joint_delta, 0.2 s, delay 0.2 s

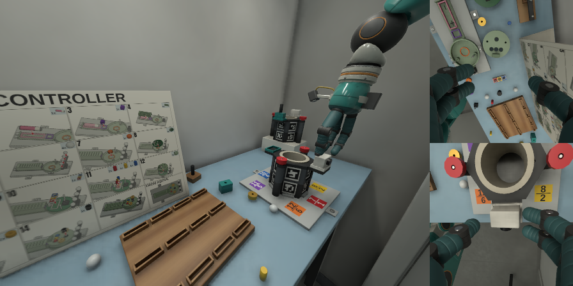R joints 35 139 -70 130 131 -35 87, 204 -483 160, 10 14 -98, -19 -97 -16, 48, tips 0 -33 145, 12 32 146, -12 32 146. L joints 101 59 -70 95 -77 97 29, 478 165 291, 0 0 -100, 87 -50 0, 62, tips 0 40 145, 12 -39 146, -12 -39 146. Torso joints 477. Base. Head -46 20. Camera 173 -67 291, 65 -67 -34, -72 -70 0

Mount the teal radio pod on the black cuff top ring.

R503502501498503495497501t500500500i500500500 L500500500500500500500501t500501500i500500500m500500500
